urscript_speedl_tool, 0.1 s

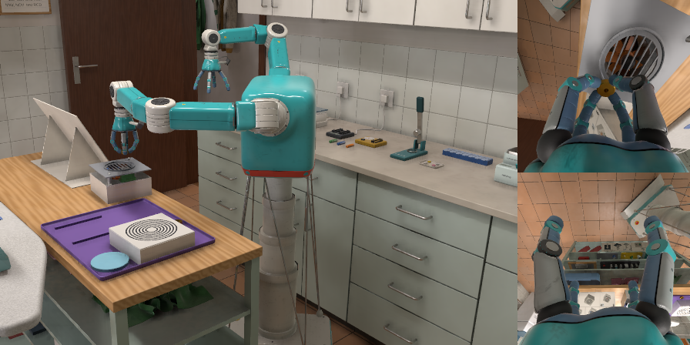R -199 423 2395, 0 100 0, -9 0 -100, 126, tips 0 -73 123, 72 0 123, 0 72 123, -72 0 123. L -471 564 1902, 0 100 -1, 15 -1 -99, 20, tips 0 19 123, 15 0 122, 0 -14 122, -18 0 123. Base. Camera 710, 0 32 95, 100 -1 0

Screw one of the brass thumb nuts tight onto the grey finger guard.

speedl(in_tool([0.000, 0.000, 0.000, 0.00, 0.00, 0.00]), a=5) # right
rq_move(0) # right
set_thumb([0.000, 0.000, 0.000]) # right
set_index([0.000, 0.000, 0.000]) # right
set_middle([0.000, 0.000, 0.000]) # right
set_ring([0.000, 0.000, 0.000]) # right
speedl(in_tool([0.013, -0.085, -0.005, 0.00, 0.00, 0.00]), a=5) # left
rq_move(245) # left
set_thumb([0.000, 0.000, 0.000]) # left
set_index([0.000, 0.000, 0.000]) # left
set_middle([0.000, 0.000, 0.000]) # left
set_ring([0.000, 0.000, 0.000]) # left
set_base([0.000, 0.000, 0.00])
